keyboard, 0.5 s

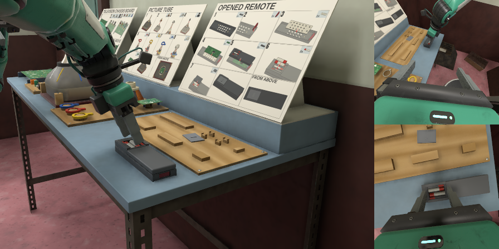R -120 244 703, 30 94 18, 54 -1 -84, 53. L -401 50 881, 59 58 -57, -71 4 -70, 110. Camera 292, 0 30 95, 100 0 0

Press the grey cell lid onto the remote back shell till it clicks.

R> d65 r20 w44 e4 z13
